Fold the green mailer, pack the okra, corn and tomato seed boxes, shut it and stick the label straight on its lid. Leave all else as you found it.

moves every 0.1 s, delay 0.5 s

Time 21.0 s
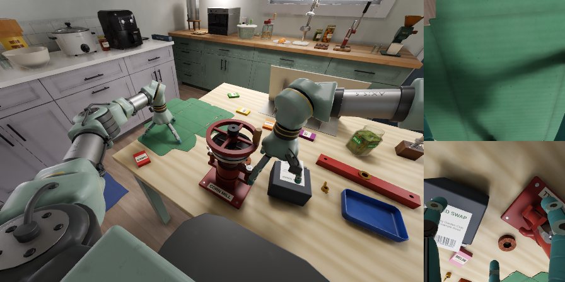C543 R544602325500600500412500547142t500418647i571541647m429541647e594525279 L437633407500600500516500599142t500609627i596445628m404443627e415569340 E528542

L519504493501484501500m501504502
L521504494501486501500m500504502
L517504495i497498501
hold
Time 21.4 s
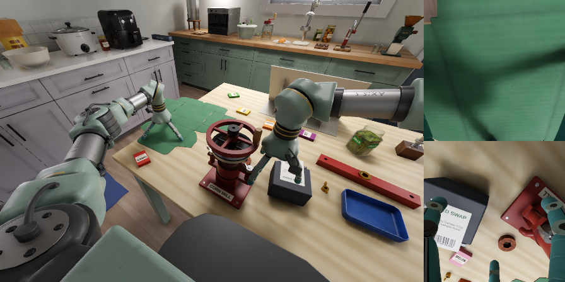C543 R544601325501600500412501547142t500418647i571541647m429541647e594525279 L437633407500600500500500600142t500609627i596446628m405444628e414570340 E528542

hold
L503504498501498501500
Lm503503503
hold
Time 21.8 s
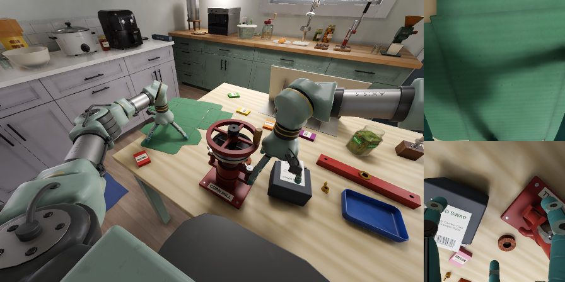C543 R544601325501600500412501547142t500418647i571541647m429541647e594525279 L442633405500600500484500599142t500609627i596445628m404445628e415571340 E528542

L503504498501498501500
L507504498501495501500
L513504497501491501500
L521504495501488501500i497498501m502503502
L527504494501486502500
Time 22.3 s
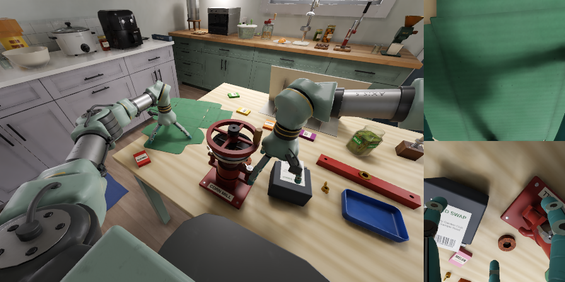C543 R544601325501600500412501547142t500418647i571541647m429541647e594525279 L444633405500600500482500598142t500609627i596445628m404445628e415571340 E528542

L533504491502485502500
L536505489502483502500
L536505487501482502500m501502501
L537505486501481502500m501501501
